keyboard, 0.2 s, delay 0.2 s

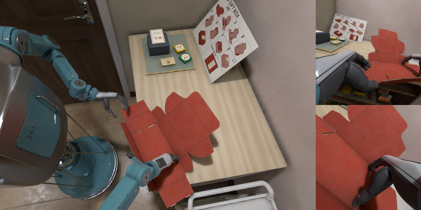R 28 869 139, 4 100 1, 87 -4 48, 96, tips 15 -14 122, 21 104 125, 4 105 125. L -179 820 374, 50 57 -65, -82 6 -57, 47, tips 15 -16 124, 21 -78 125, 4 -78 125. Base. Camera 1704, 0 89 45, 100 -1 0

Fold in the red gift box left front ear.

L> d1 f11 s8
